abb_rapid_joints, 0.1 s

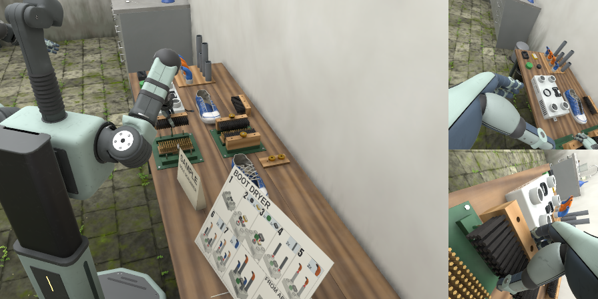R joints 125 5 29 95 22 6 -42, 591 -96 118, 13 -28 -95, 82 57 -5, 64, tips 12 1 105, 18 79 107, 4 77 105, -10 77 102. L joints 153 77 73 105 72 -18 18, 479 313 449, 36 -84 -42, -77 -51 38, 81, tips 13 10 103, 18 -89 104, 3 -89 105, -11 -90 102. Torso joints 694. Base. Camera -674 -704 967, 78 23 -59, 28 -96 1
T_ROB_R: MoveAbsJ [125.4,5.4,28.6,95.1,21.7,5.9,-42.3], vmax, fine, tool0;
T_ROB_R: g_MoveTo 64.1;
T_ROB_R: Set_thumb [12.0,1.2,105.1];
T_ROB_R: Set_index [17.7,78.6,106.7];
T_ROB_R: Set_middle [4.1,77.2,105.4];
T_ROB_R: Set_ring [-10.0,77.0,102.0];
T_ROB_L: MoveAbsJ [152.9,77.1,73.4,105.5,72.1,-18.5,18.2], vmax, fine, tool0;
T_ROB_L: g_MoveTo 80.6;
T_ROB_L: Set_thumb [12.6,10.3,103.3];
T_ROB_L: Set_index [17.7,-89.0,104.3];
T_ROB_L: Set_middle [3.4,-89.5,105.3];
T_ROB_L: Set_ring [-10.6,-90.1,102.1];
Set_torso [693.7];
Set_base [0.0,0.0,0.0];

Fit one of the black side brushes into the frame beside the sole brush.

T_ROB_R: MoveAbsJ [124.9,5.4,28.3,95.1,21.5,6.6,-42.3], vmax, fine, tool0;
T_ROB_R: g_MoveTo 49.3;
T_ROB_R: Set_thumb [11.4,34.1,102.2];
T_ROB_R: Set_index [17.6,68.1,107.9];
T_ROB_R: Set_middle [4.4,65.1,104.3];
T_ROB_R: Set_ring [-9.7,70.0,102.0];
